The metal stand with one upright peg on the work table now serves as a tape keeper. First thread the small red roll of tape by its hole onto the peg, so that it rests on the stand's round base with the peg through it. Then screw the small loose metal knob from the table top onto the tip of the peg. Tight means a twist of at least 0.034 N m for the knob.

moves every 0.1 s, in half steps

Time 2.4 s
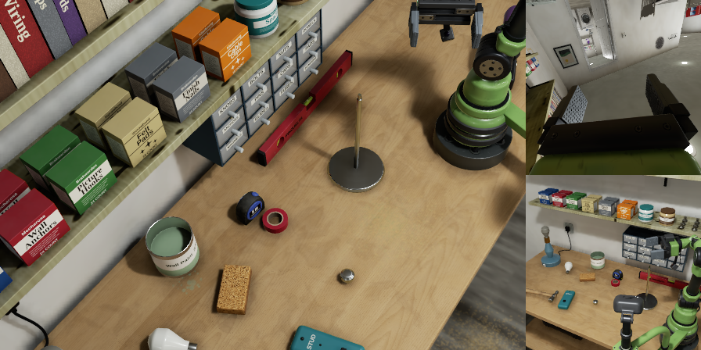C553 R566685460485512402599500485094

R500500500500500500491
R496506499503500501500
R489516497504498507500
R479528494512498517500
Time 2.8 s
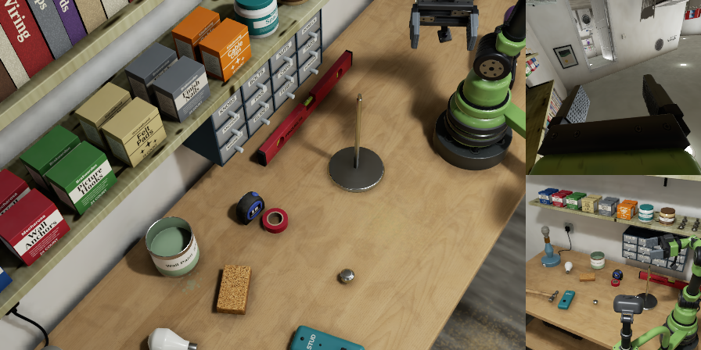C553 R565686460486514402599502486085

R468542492522500533500
R459552491530502547500
R454560490537502555500
R450564489541502558500
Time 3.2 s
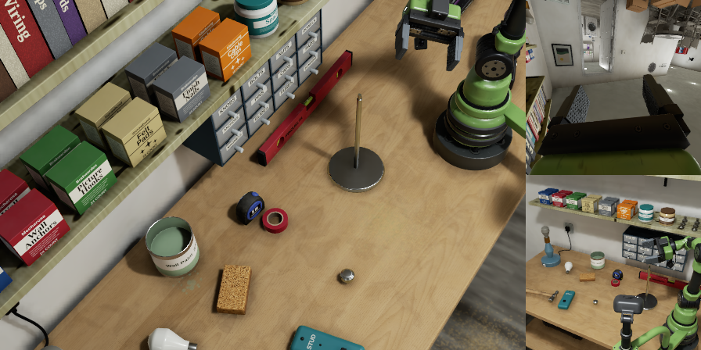C553 R558695458480526406594531488085

R446566489543502559500
R444570489547502558500
R441574488550500555500
R439578489552498554500
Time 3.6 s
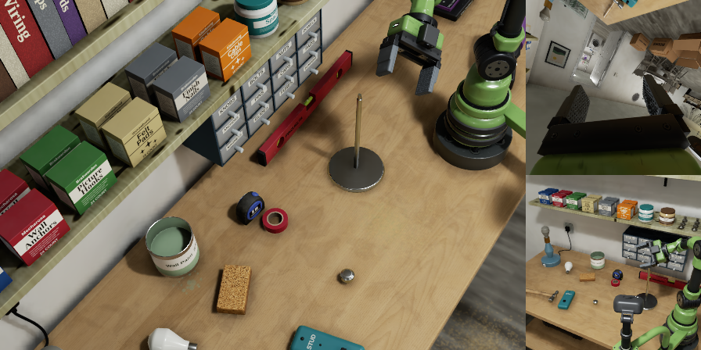C553 R548707456468542415578562501085

R437580489555494551500
R435582490558492548500
R435582490561490543500
R435584488561490539500
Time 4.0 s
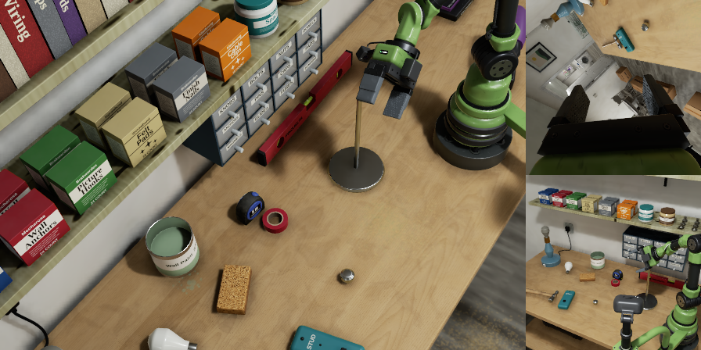C553 R537721454458558430557576529085

R434584491565488535500
R433586489566486533500
R432586491568484528500
R431588489568482526500
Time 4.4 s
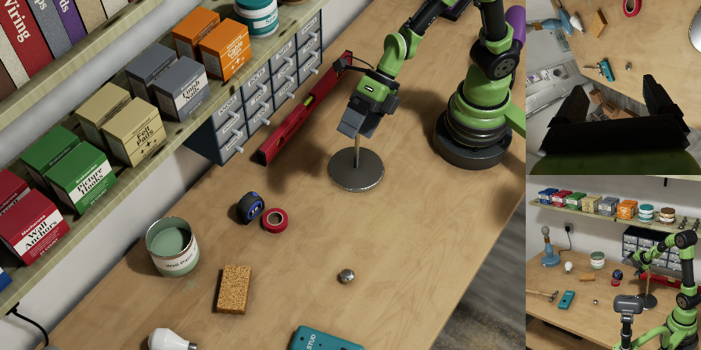C553 R525736452451573452540567562085

R427590491568482521500
R424594487570480521500
R420598487570482521500
R415600484566482522500
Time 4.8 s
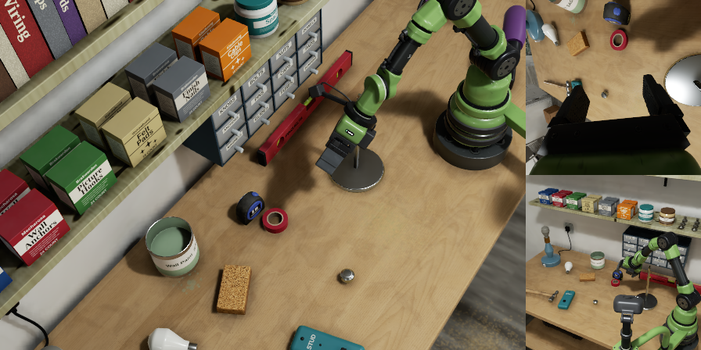C553 R512753450445581479524540589085

R413602485562484521500
R412600483555486520500
R414600482549490515500
R418596481540494512500
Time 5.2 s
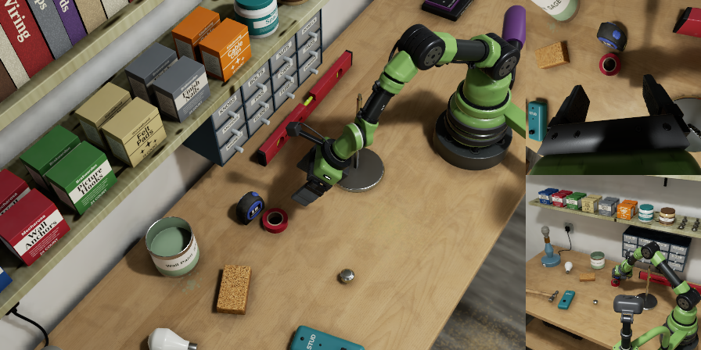C553 R497770447438578501514510598085

R422592482531496511500
R435576484520498508500
R452556489509500508500
R470532491
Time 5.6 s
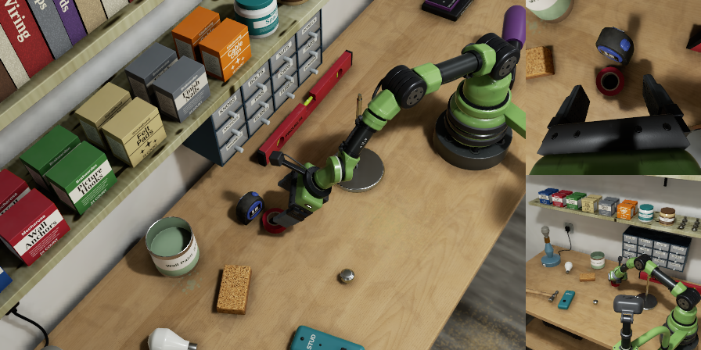C553 R487783445434575509513499599085

R484516495
R491506497
hold
hold
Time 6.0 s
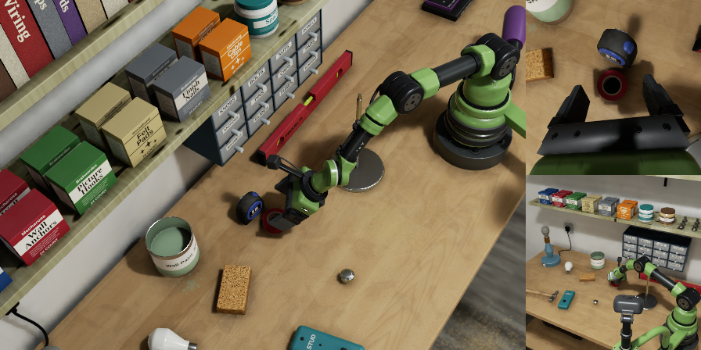C553 R486784444434574509513500599085

hold
R500500500
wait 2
R494510500501500504500
R487520498500500506500
R480534496501500508500
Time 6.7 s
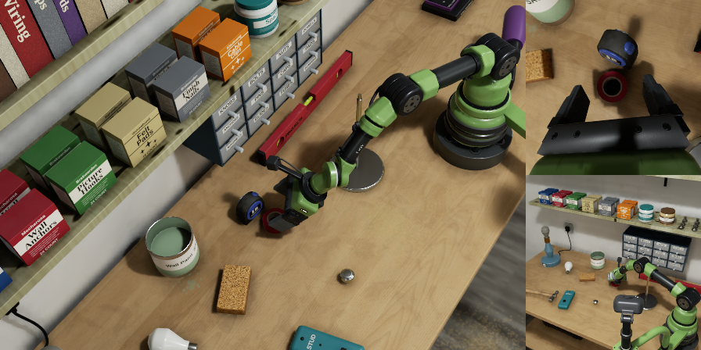C553 R485786444432573509513500599085

R475542496501500508500
R478542497
R485534499
R491520499
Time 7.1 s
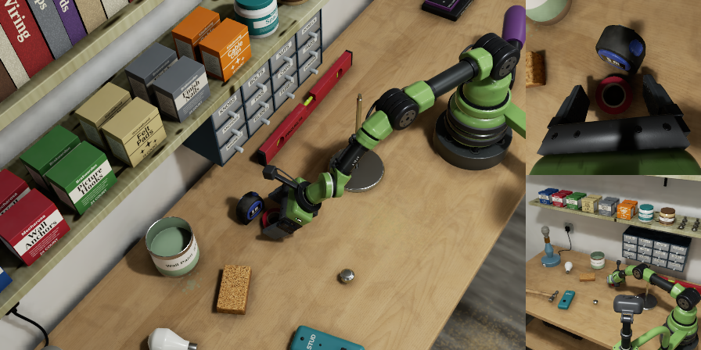C553 R481792444430571509513500599085

hold
hold
hold
R500500500500500500467
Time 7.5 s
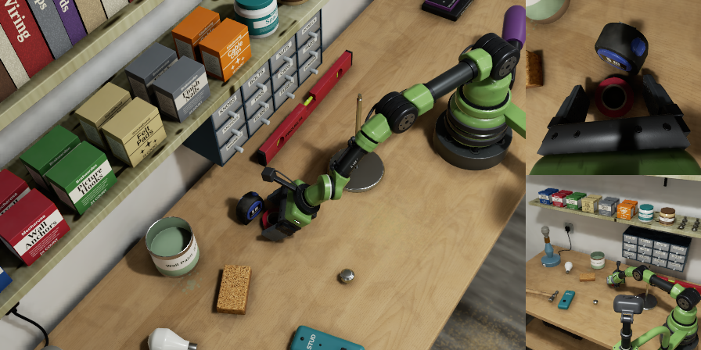C553 R480794444430571509513500599085

hold
hold
hold
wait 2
R500486500
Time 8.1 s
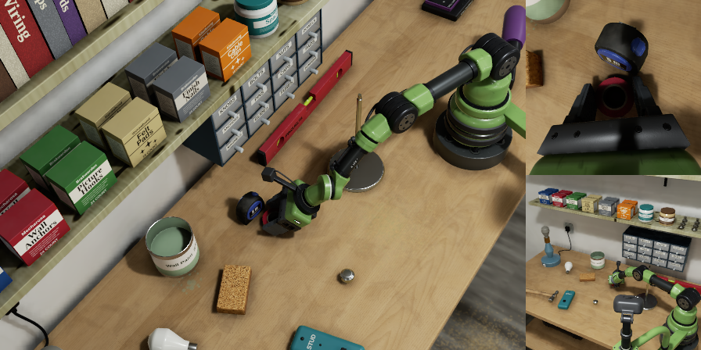C553 R480794444430571509513500599056

R502466499
R506434498
R511406496
R527386493
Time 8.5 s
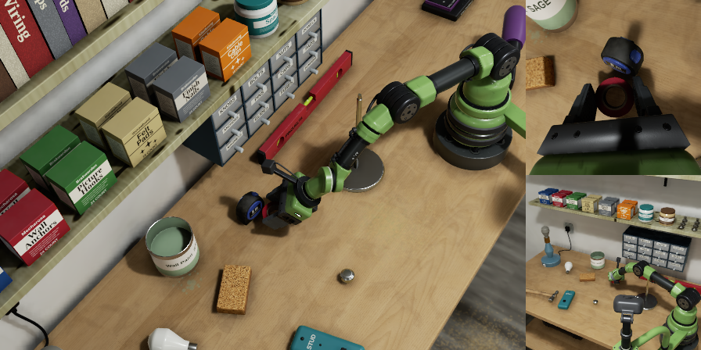C553 R481784443430571509513500599056

R546380491500502500500
R566384489500508500500
R577392491500514500500
R581394502500520500500
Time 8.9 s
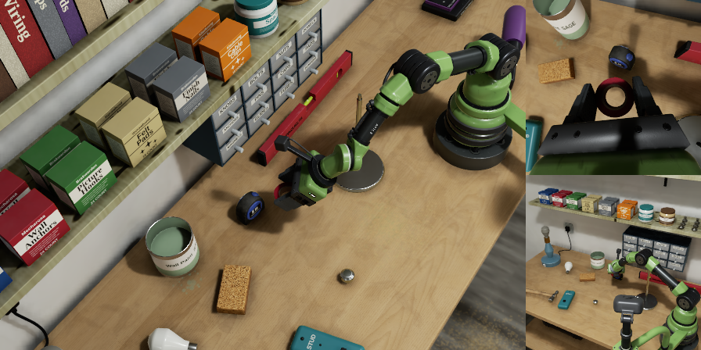C553 R491764441430570511516500599056

R579394522502522499500
R570392544502524499500
R560394560502524499500
R549394572500526500500
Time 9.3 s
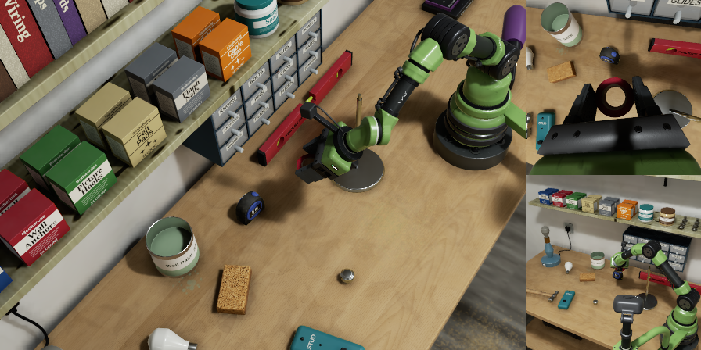C553 R503746447432570520529500596056

R546396580500526500500
R545400584500524500500
R550408587502524499500
R560430585502524499500
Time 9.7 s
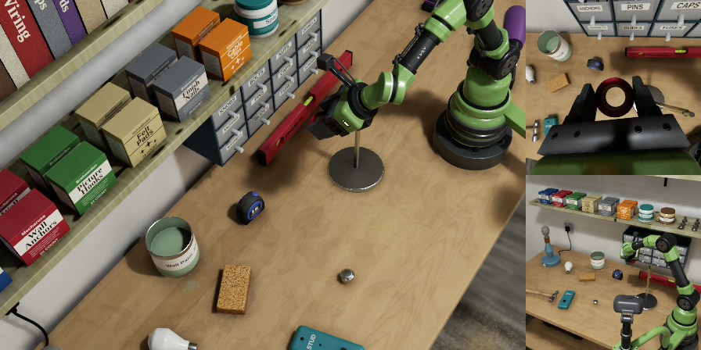C553 R511728461435570529541501591056

R573454585502522499500
R583484578500520500500
R584502569500516500500
R570512551502512499500
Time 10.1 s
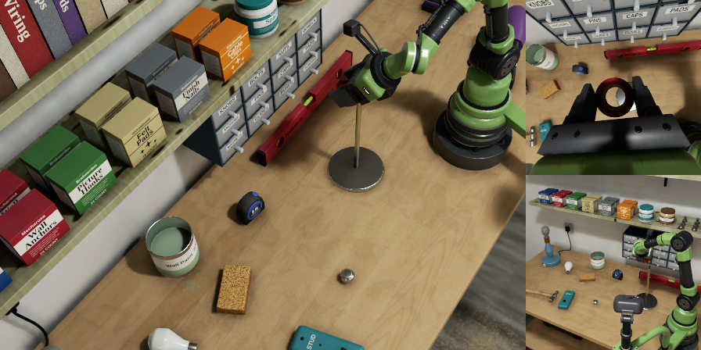C553 R525723474439570536552501586056

R549512534
R528508520501504497500
R514504510
hold
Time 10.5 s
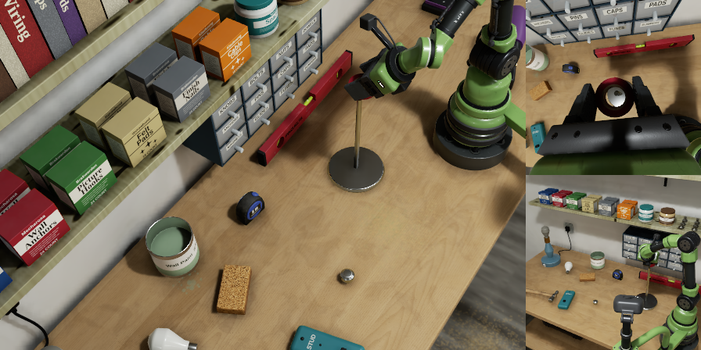C553 R531725479440570539554500584056

R503500501
hold
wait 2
R500514500
R499532498
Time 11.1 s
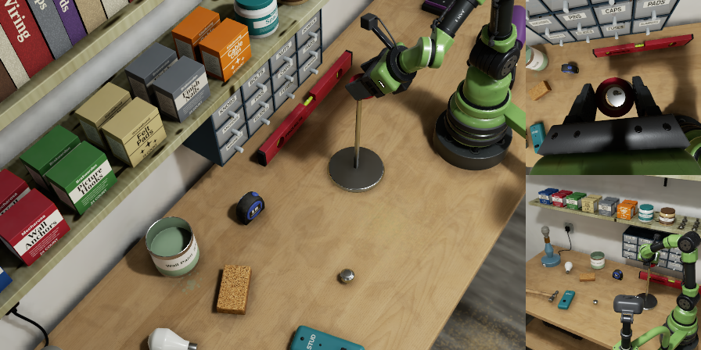C553 R532725479441570539554500584056

R499562498
R499590498
R502610499
R502618499
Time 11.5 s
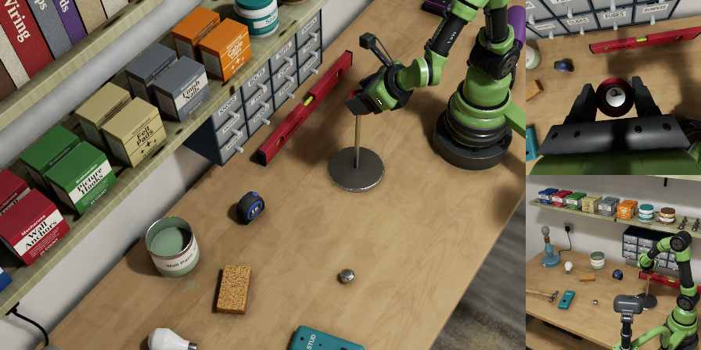C553 R531739479440570539555499584055

R502620499
R502620499498500501500
R502622499
R502624499
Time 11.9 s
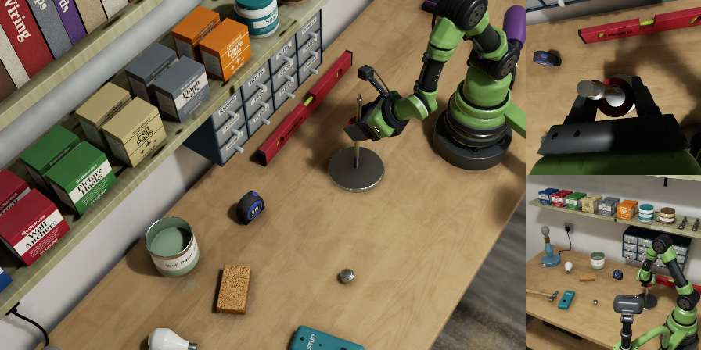C553 R531760479440570539554499584055

R502628499
R502626499
R502614499
R502596499
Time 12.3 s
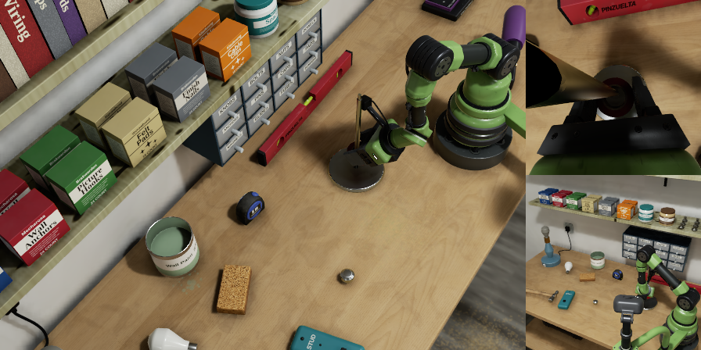C553 R531781479440570539554500584055

R500568500
R500542500
R500520500
hold
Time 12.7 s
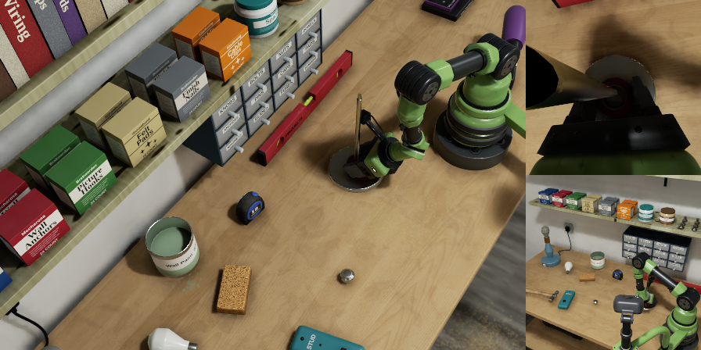C553 R531791479440570539554500584055

hold
hold
R500500500
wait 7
R500500500500500500529
hold
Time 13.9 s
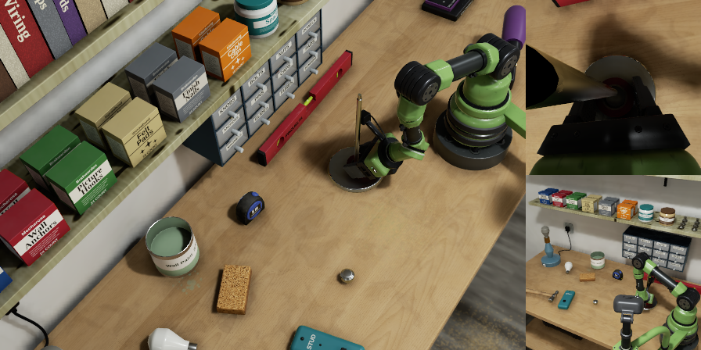C553 R532791479440570539554500584066

hold
hold
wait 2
R507492496501496497500
R515482489503490495500
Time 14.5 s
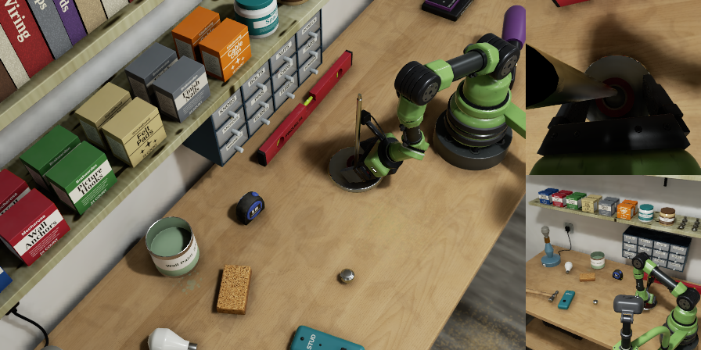C553 R532790479440570539554500584084

R527466478509476489500
R535454467515464482500
R537446452520450477500
R534444438519442475500
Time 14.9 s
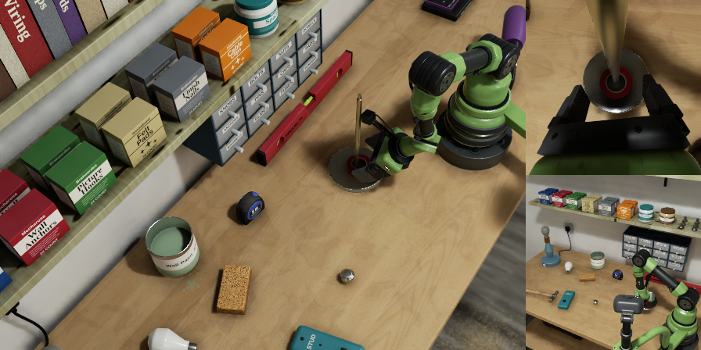C553 R537783473440573533537489592084

R523450418515434474500
R514454404511430475500
R506460391507428477500
R499464384504428480500
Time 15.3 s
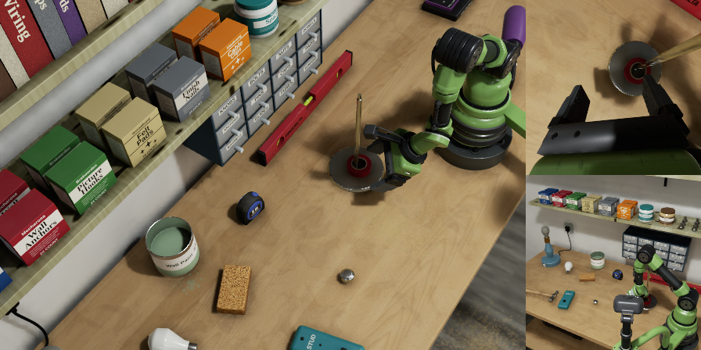C553 R540775458442580515496479598084

R492470380498430482500
R485478379494430483500
R474486378492432484500
R464496381491432486500
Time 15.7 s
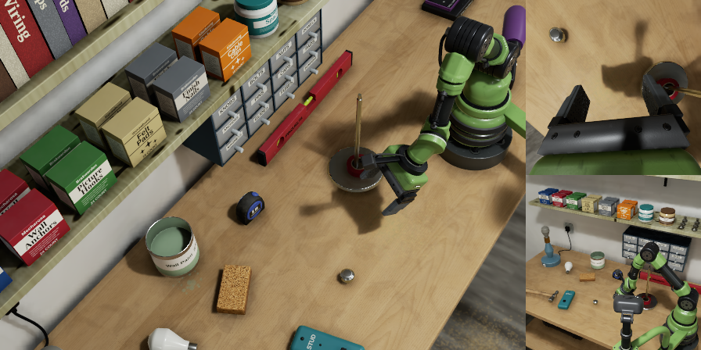C553 R539771438450586491455483588084

R452510389487434487500
R446520400486436490500
R449524424487448492500
R458520444488462496500
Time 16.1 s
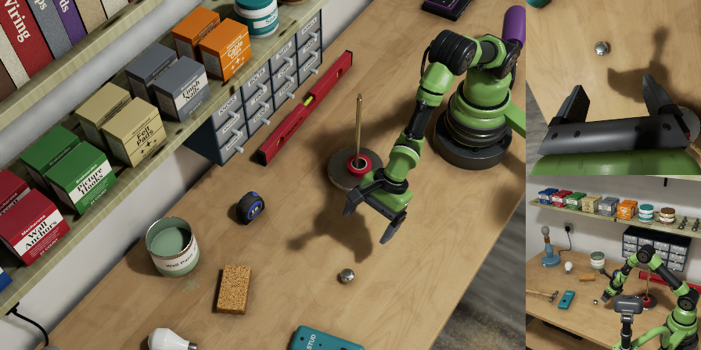C553 R531774421463588469425492566084

R468518460489472497500
R472516465487476500500
R475518468487478500500
R474522467488474502500
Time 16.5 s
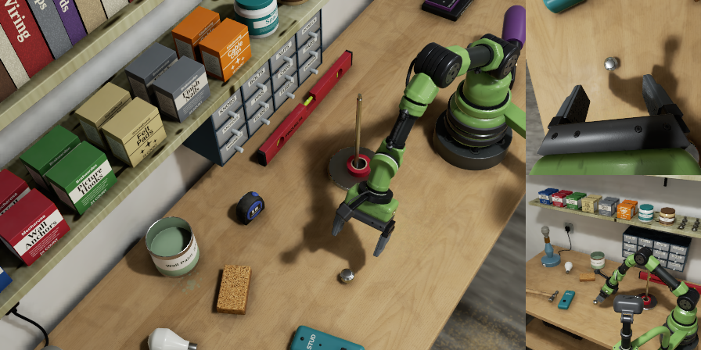C553 R526777414471586458415497553084

R471532457484466503500
R473540450480462504500
R479538456482468504500
R486528471489480504500
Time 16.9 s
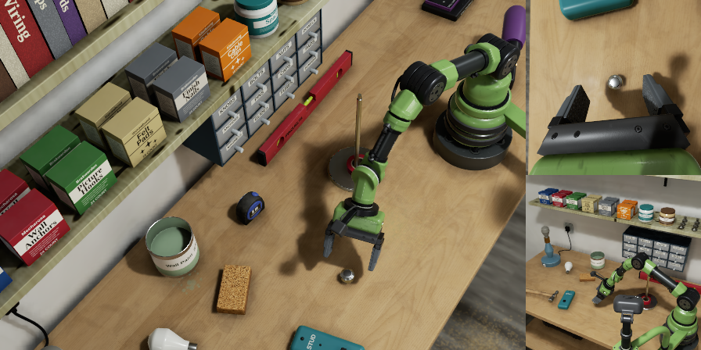C553 R522783407479581445407500536084

R492516484494490502500
R496508493
R499504496498498501500
hold
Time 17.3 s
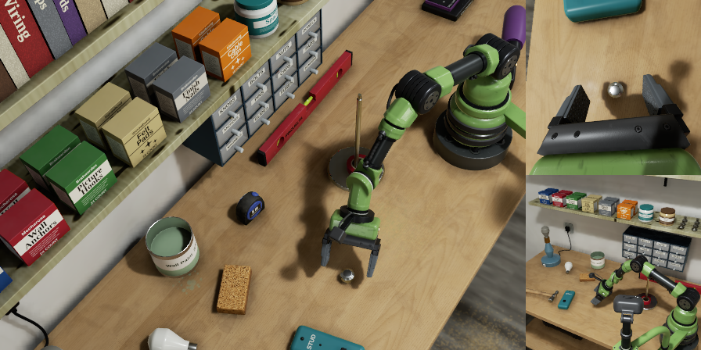C553 R521785405481579442405500531084

hold
hold
hold
R499510496500500500464
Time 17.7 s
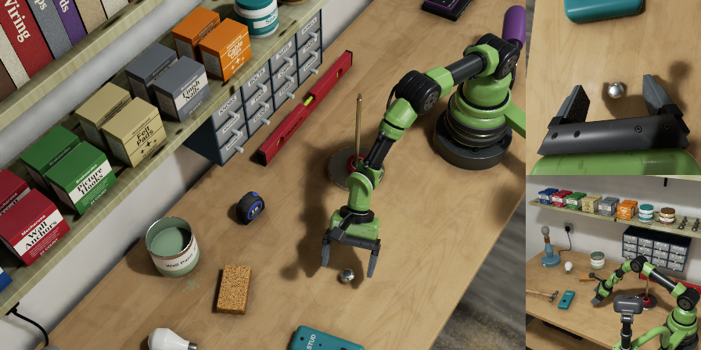C553 R521785405481579441405500531080

R497520492
R496534487
R495542485
R495540485
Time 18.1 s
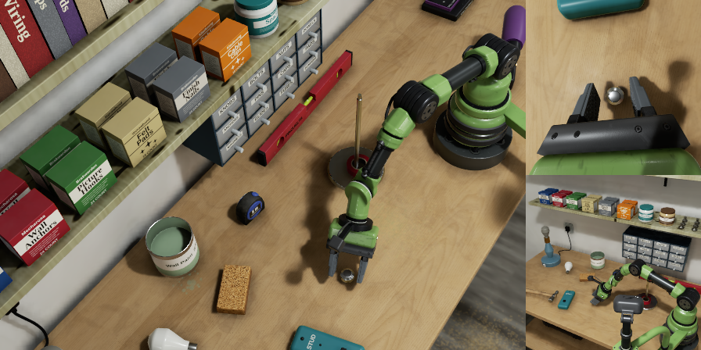C553 R520791402481579441405500531048

R497532486
hold
R499508496
hold
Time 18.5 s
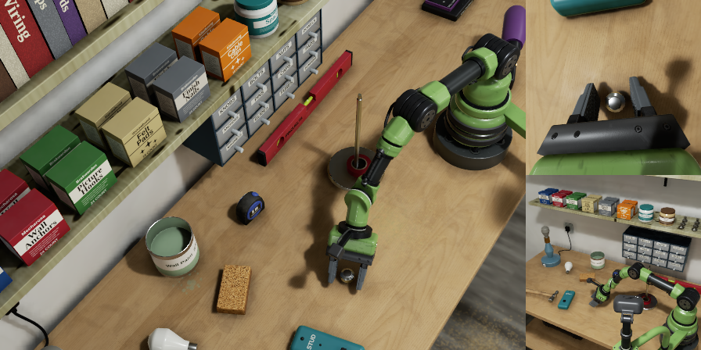C553 R520794401481579441405500531048

hold
hold
R500500500500500500474
hold
hold
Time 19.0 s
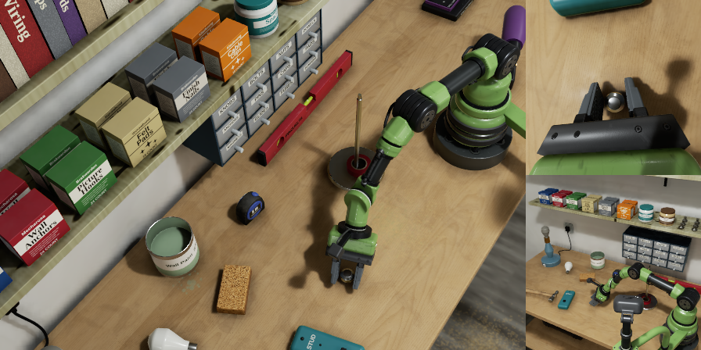C553 R519794401481579441405500531030

hold
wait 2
R500486500
R500468500
R503436503
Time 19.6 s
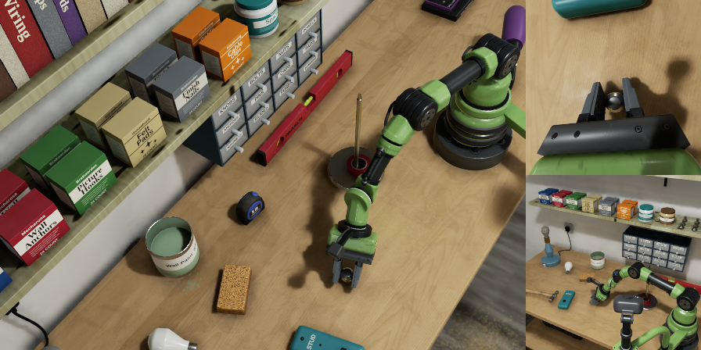C553 R519792401481579441405500531029

R509410508
R522390520
R535386530
R551392546
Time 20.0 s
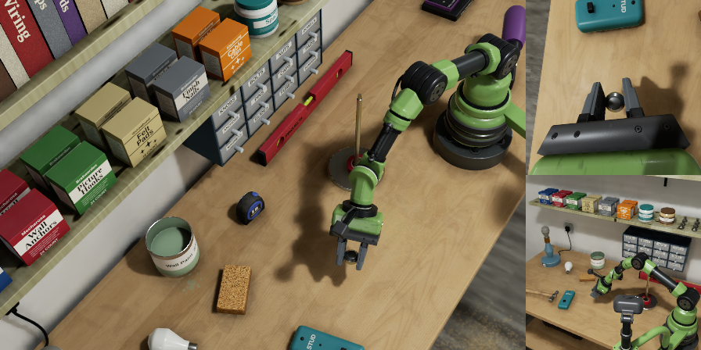C553 R522775404481579441405500531029

R561400558
R560408571
R550410580
R534410588
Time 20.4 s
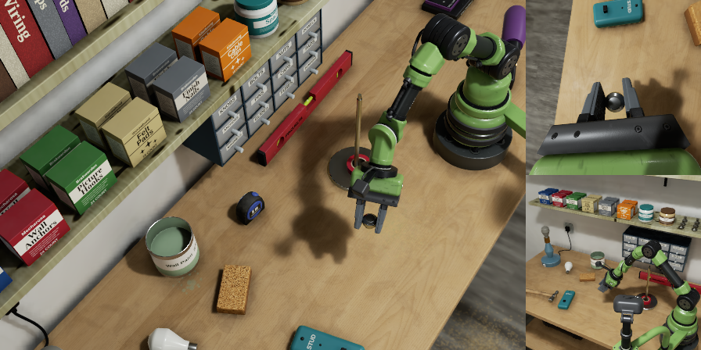C553 R532758415480578441405500531029

R516410592
R500410595
R488410597
R480412597
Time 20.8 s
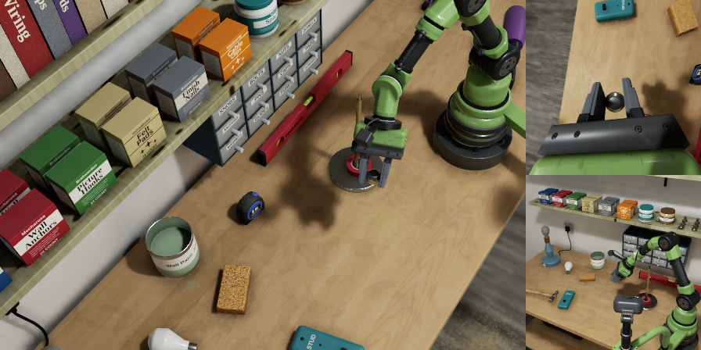C553 R533742431481578441405500531029

R477412596
R476418599
R480426604
R488448609
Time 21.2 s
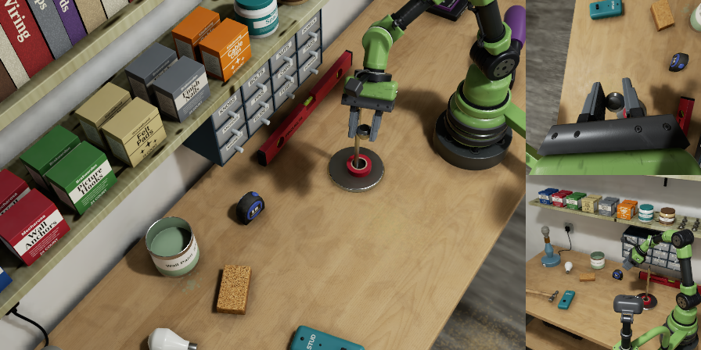C553 R530728448481578441405500531029

R495468611
R505492608
R509506602
R510512581
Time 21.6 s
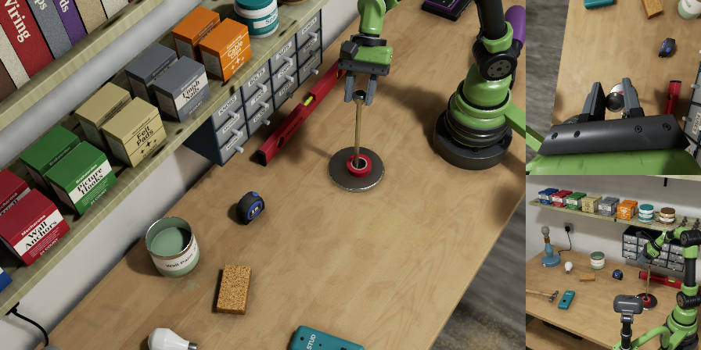C553 R530725466481578441405500531029

R509512558
R504508532
R501504516
hold
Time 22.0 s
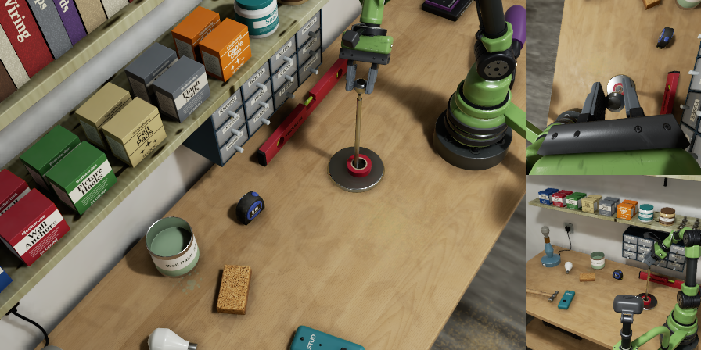C553 R531726474481579441405500531029

R499500503
hold
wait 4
R500506500
R499514498
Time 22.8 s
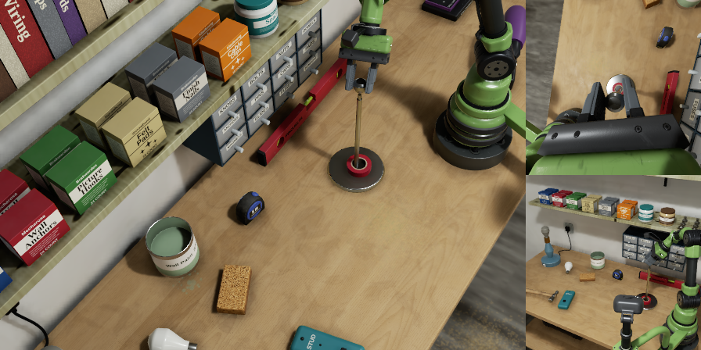C553 R531727474481579441405500531029

R499518498
R499518498
R500516500
R500514500
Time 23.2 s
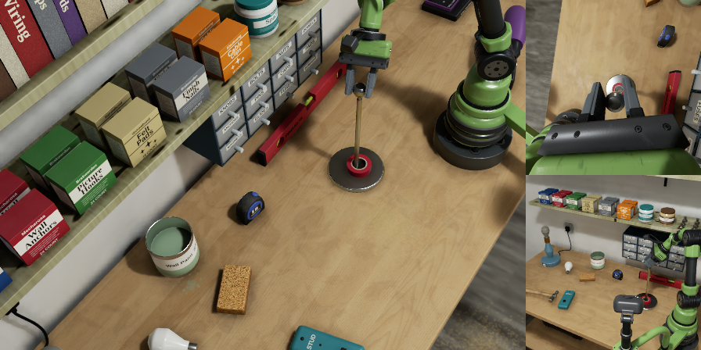C553 R531730474481579441405500531029

R500512500
R500510500
hold
hold
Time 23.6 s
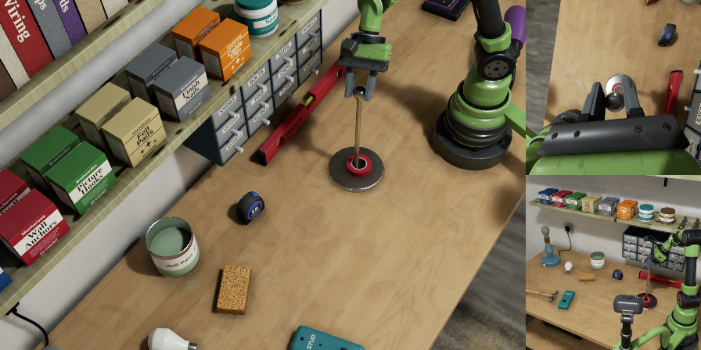C553 R531731474481579441405500531029

hold
R500500500
hold
hold
hold
R500500500500500500511
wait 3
R500500500502500499500
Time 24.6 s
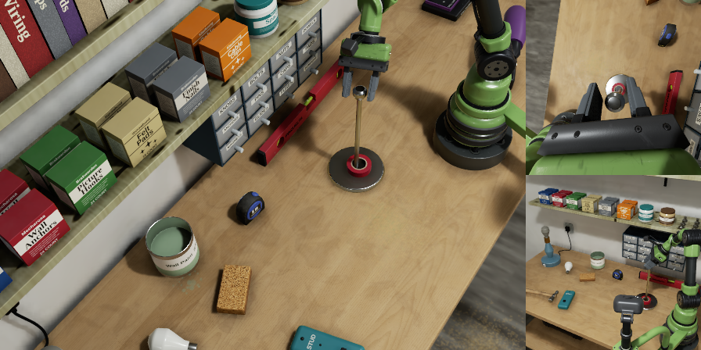C553 R531731474481579441405500531040

R501502502509500497500
R501504504519500494500
R503506508534500489500
R503506509546500485500
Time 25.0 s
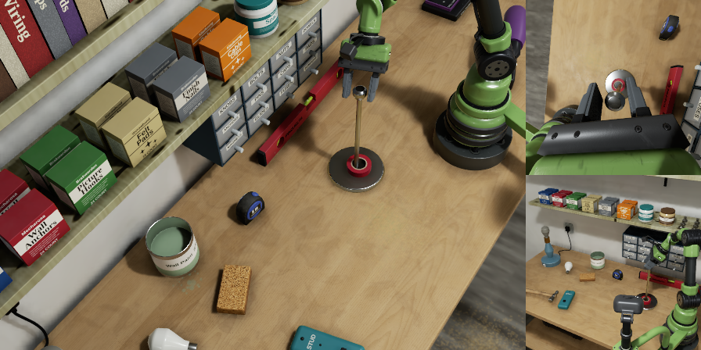C553 R531732474484585449405500531040

R504506513555500482500
R505504515557500481500
R503504516559500482500
R503502514554502484500
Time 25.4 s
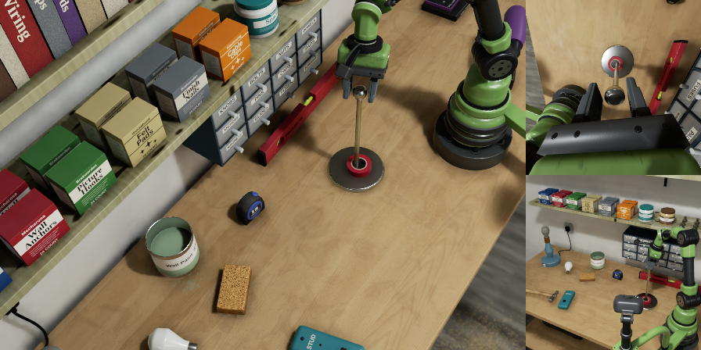C553 R532733477494598480405501531040

R502502512542502488500
R501500508527502493500
R499500504513500496500
R501500502
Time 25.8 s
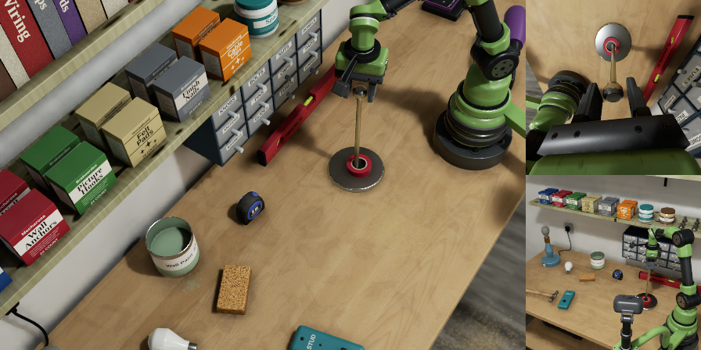C553 R532733478499600500405500531040

hold
hold
hold
R500500500500470500500
R500500500500440500500
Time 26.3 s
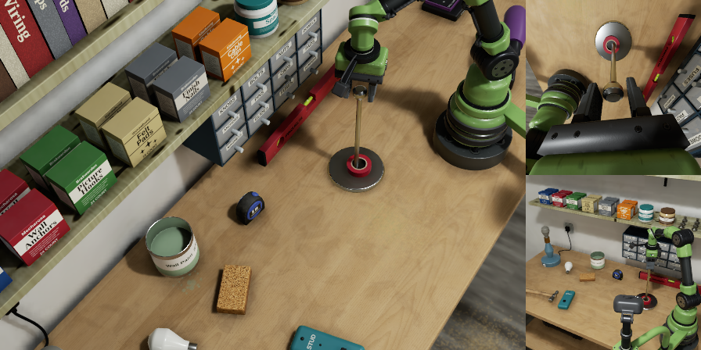C553 R532733478500600500404500528040

R500500500500410500500
R500500500500396500500
R500500500500388500500
R500500500500384500500
